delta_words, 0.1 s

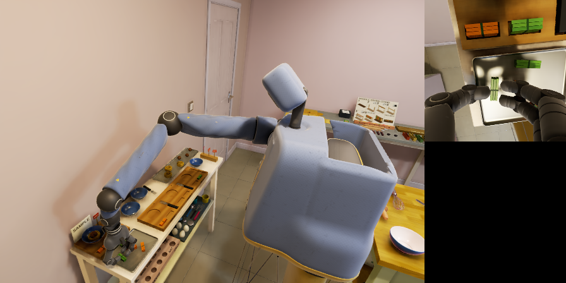R -371 975 705, 3 100 5, 54 -6 84, 16, tips 0 -20 159, 15 18 160, -15 18 161. Base. Camera 994, 2 46 89, 100 -5 0

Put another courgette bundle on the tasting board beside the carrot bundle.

R down 1 tipaway 0 close 11t500506499i500495500m500494499 B500500500
